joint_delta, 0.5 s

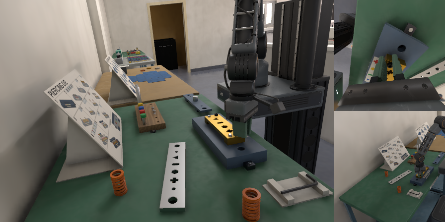R joints -56 32 113 0 34 109, 295 345 74, 0 0 -100, 80 60 0, 17. Torso joints 569. Base. Camera 592 870 371, -14 -93 -34, -98 19 -11

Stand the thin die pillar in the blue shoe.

R561409546500546439509 B500500500
